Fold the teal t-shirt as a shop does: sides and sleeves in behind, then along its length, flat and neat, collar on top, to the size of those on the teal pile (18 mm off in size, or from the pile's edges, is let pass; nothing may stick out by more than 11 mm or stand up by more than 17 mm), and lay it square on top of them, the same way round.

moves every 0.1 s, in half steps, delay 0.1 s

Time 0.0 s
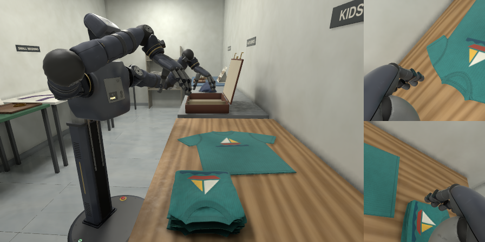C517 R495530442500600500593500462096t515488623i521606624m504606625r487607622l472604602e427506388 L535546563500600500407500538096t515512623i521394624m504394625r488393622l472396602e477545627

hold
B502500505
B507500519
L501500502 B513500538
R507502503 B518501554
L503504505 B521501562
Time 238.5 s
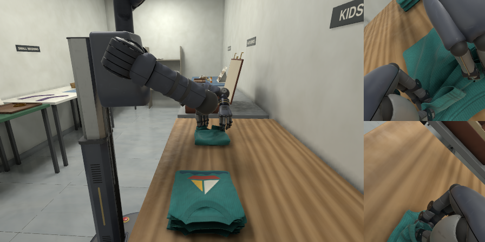C517 R528602544505600496509503600002t515540623i521556626m503557626r487559623l471560610e525541442 L561602542499600493509507599003t515462623i521445625m505443625r487443622l471441610e493539585

R501500509504500500500m501511499r501508499l501509499 L501500506504500500500t500515501i500486499r501491499
R501500509t500494500i500505499m500504499r500505499 L501500509t500506500i500495499m500496500r501497499l501496500
R501502509503500501500m500501500 L501500509504500500500
R501500513504500500500i500499500 L500500512
R500500516 L500500516t500499500
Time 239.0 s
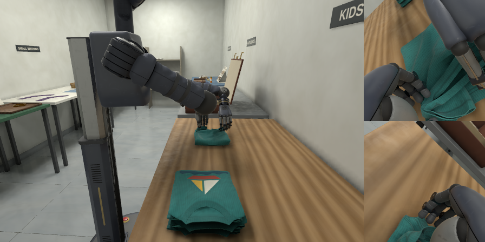C517 R528602547505600499509500600033t515523624i521571625m504570625r487570621l472572609e524542444 L561602545500600497509503600033t515477624i521430625m504429625r488430622l473428610e493538585

R501500518t500504500r500496500l501496500 L501502518502500499500
R501502518502500499500t501510499i500498500m500498500 L501502518e505490504
R503502517t500500501i500500501m500499500r500501500l500501500 L501502518503500501500
R501500518503500501500t500497500 L501500518503500501500
R501500518504500500500i500501500m500501500 L501500518503500501500
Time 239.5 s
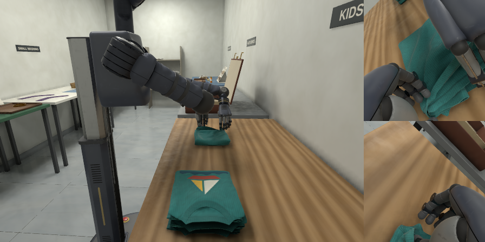C517 R529603552505600502509498600029t515526624i521570626m504569625r487569621l472571609e521542448 L562603550500600498509502600032t515476624i521430625m504429625r488430622l473428610e493537586

R501500518t500498500 L501500518
R500492512 L502492511502500499500
R500484504 L500484504
R501480502 L499480503
R500480500 L500480500
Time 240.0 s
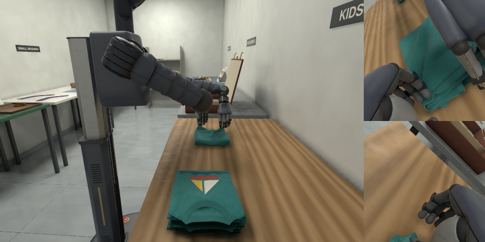C517 R529600555506600503509497600031t515524624i521570625m504570625r487570622l472572609e521541450 L562600553500600500509500600032t515476624i521430625m504429625r488430622l473428610e493535588

R501478502 L500478500
R501478502 L499478503
R499480503e508486502 L500478504
R499482503 L501480502
R500488500 L500488500
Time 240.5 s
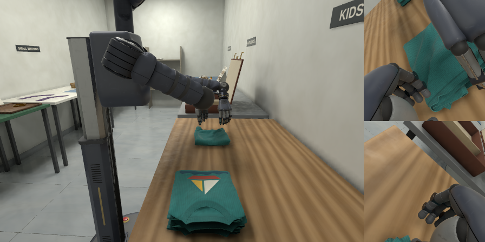C517 R529595555506600503509497600031t515524624i521570625m504570625r487570622l472572609e522539450 L562595553500600500509500600032t515476624i521430625m504429625r488430622l473428610e492534589

R500494500
hold
R500500500
hold
R499502494498500501500 L500502496498500501500
R500502488496500500500 L498504492496500500500
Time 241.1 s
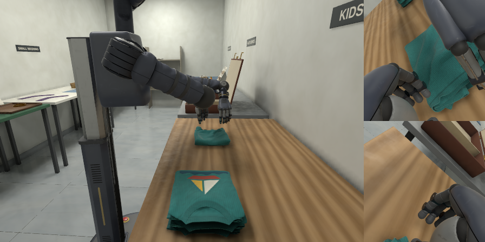C517 R529594555506600503509497600031t515524624i521570625m504570625r487570622l472572609e523538450 L562594553500600500509500600032t515476624i521430625m504429625r488430622l473428610e492533589

R500504484496500500500 L495506489494500501500
R499506482494500501500 L495506489493500500500
R499510482493500500500 L497510488493500500500
R498510485493500500500 L497512490491500501500
R499514487491500501500 L497516490489500502500
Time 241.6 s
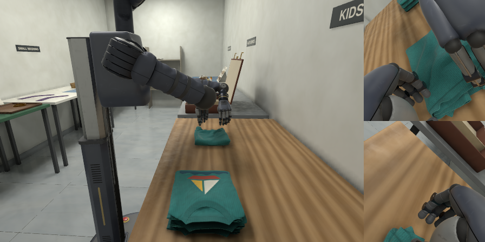C517 R529596550505600497509503600031t515524624i521570625m504570625r487570622l472572609e524538449 L561597550499600492509508599032t515476624i521430625m504429625r488430622l473428610e492536588

R498516489491500501500 L497516495491500501500
R498518492494500501500 L497518495493500500500
R499520494496500500500 L498520497496500500500
R500522496496500500500 L498522497496500500500
R499522498 L501520497
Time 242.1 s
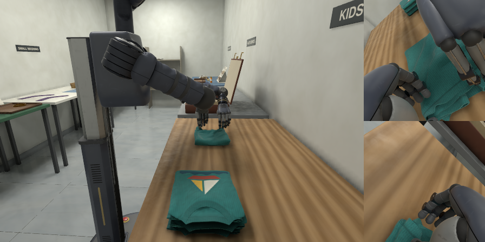C517 R529601548505599491509509599031t515524624i521570625m504570625r487570622l472572609e523539450 L560602549499599486509514599032t515476624i521430625m504429625r488430622l473428610e492539586

R499520498498500501500 L500518500497500499500
R501516497497500499500 L500516500
R500510500
R500504500 L499502498
L500500500500500500500
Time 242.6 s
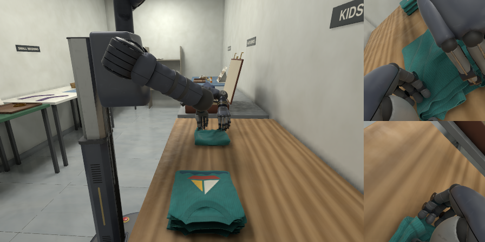C517 R529605548505599489509510599031t515524624i521570625m504570625r487570622l472572609e521540451 L560605548499599485509515598032t515476624i521430625m504429625r488430622l473428610e492540585

hold
hold
hold
Rt500505500i500495500m500495500r500495500l500495500 Lt500496500i500504500m500505500r500505500l500505500
hold
Rt500505500i500495500m500495500r500495500l500495500 L499498498i500504500m500505500r500505500l500505500
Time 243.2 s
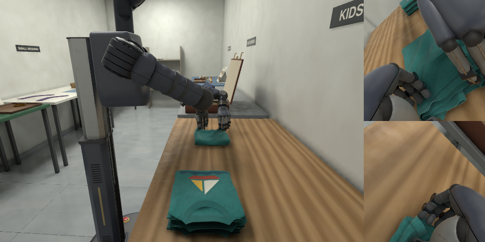C517 R529605548505599489509510599024t515527624i521566625m504566625r487566622l472568609e522540451 L560605548499599484509516598026t516473624i521433625m504433625r488433622l472432610e492540584

Rt500504500i500495500m500495500r500495500l501494500 Lt499497500i500504500m500505500r500505500l500506500
R499498498503500501500t500504500i500495500m500495500r500495500l501494500 Lt499497500i500504500m500505500r500505500l500506500
Rt500504500i500495500m500495500r500495500l500494500 L500498500503500501500t500497500i500504500m500506500r500505500l500506500
Rt500505500i500495500m500495500r500495500l500494500 Lt500497500i500505500m500506500r500506500l500506499
Rt500505500i500495500m500495500r500495500l500494500 Lt500496500m500506500r500505500l500506499
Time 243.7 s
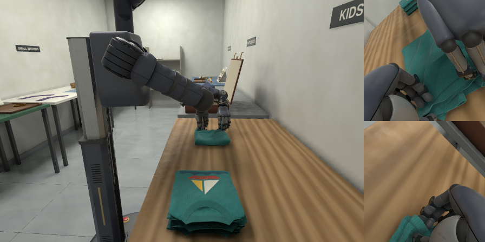C517 R529605548504599491509509599011t515533625i521559626m504559625r487559622l472560609e522541450 L560605548498599486509514599015t515469624i521439625m504441626r488441622l472441609e492540585

Rt500505500i500494500m500495500r500495500l500494500 Lt500496500i500505500m500506499r500506500l500506500
Rt500505500i500494500m500495500r500495500l500494500 Lt500496500i500505500m500506499r500506500l500505500
Rt500505500i500494500m500495500r500495500l500494500 Lt500496500i500505500m500505500r500506500l500505500
Rt500506500i500493499m500494500r500495500l500495500 Lt500496500i500505500m500505500r500506500l500505500
Rt500508499i500493498m500494499r500494500 Lt500496500i500505500m500505500r500505499
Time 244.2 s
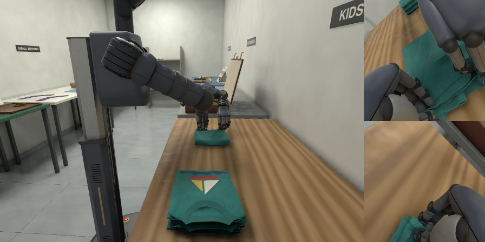C517 R528605548504599491509509599001t515537625i521553627m504553626r487552622l472551610e522541450 L560605548498599486509514599002t515464624i521445626m504449625r488449622l472449609e492540585

Rt500507499i499496499m500498499 Lt500495500i500506499m500504500
Rt502520493i498488496m500494497 Lt500495500i500506499
Rt504533485i497481492m501490495 Lt500494500
Rt506542477i497475488m501487493 Lt500492499
Lt501490497i499505498m501504498
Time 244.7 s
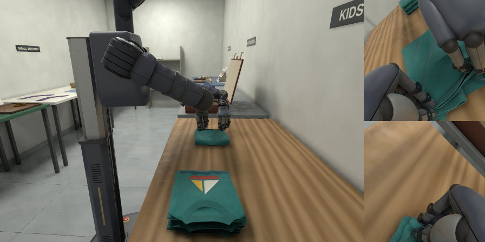C517 R528605548504599491509509599000t515540625i523552626m504550626r487547622l472549610e522541450 L560605548498599486509514599000t515462626i522449626m504452626r488453621l472451609e492540585

Rm502489494 Lt502476490i498513495m501507496
Lt504464482i497520491m501511494
Lt505462478i497523489m501512493
Lt506464479
Ri495475488
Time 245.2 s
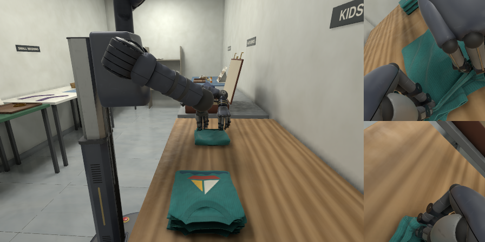C517 R529605548504599491509509599000t514543624i523552626m505550626r487547622l472549610e522541450 L560605548498599486509514599000t513456624i521450626m505451626r488453621l472451609e492540585

Lt507465480
hold
R501496497502500499500 L499496498502500499500
R500490496 L500490496
R500482493 L499484494504500500500
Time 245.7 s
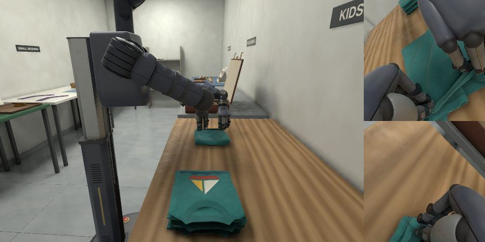C517 R529604547505599491509508599000t514543624i523552626m505550626r487547622l472549610e522541449 L560604548499599487509514599000t512454623i521452625m504450627r488453621l472451609e492540585

R500480493503500501500 L499480491504500500500
R499478491 L499478491504500500500
R499476491503500501500 L499476491504500500500e499484510
R499476491 L499476491504500500500e499482510
R499478491502500499500t506537479 L499478491504500500500
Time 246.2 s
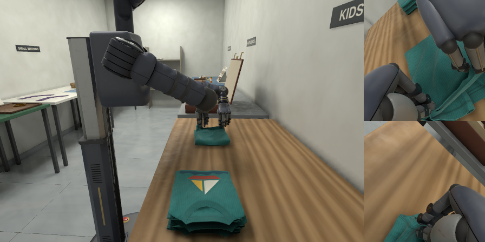C517 R528598546504600493509506599000t514543624i523552626m505550626r487547622l472549610e524539446 L560599546499600491509510599000t512454623i521452625m504450627r488453621l472451609e491537587

R500482493 L498482492
R500484496 L499484494503500501500
R498490497501500502500 L500488496
L501494497
hold
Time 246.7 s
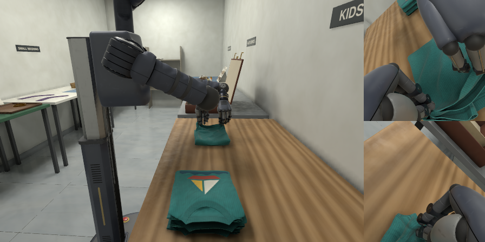C517 R528595544504600494509505599000t514544624i523552626m505550626r487547622l472549610e526538443 L560595545499600493509507599000t512454623i521452625m504450627r488453621l472451609e492535588

hold
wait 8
R500490496502500499500 L500490496502500499500
R498482492 L499482491
R497474488502500499500 L499474487502500499500
R496472486503500501500 L497470483
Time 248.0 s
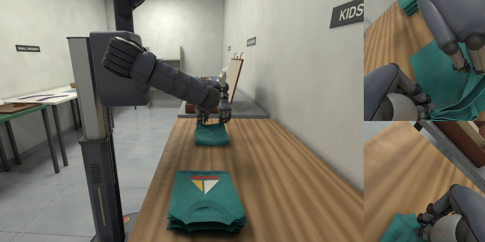C517 R528592543505600495509505599000t514544624i523552626m505550626r487547622l472549610e527537441 L560592544499600494509506599000t512454623i521452625m504450627r488453621l472451609e491534589

R497470483503500501500 L497466480503500501500
R496468481503500501500 L496466479504500500500
R495464477 L496464474
R496464474502500499500 L495464473503500501500
R495464473502500499500 L496464470504500500500
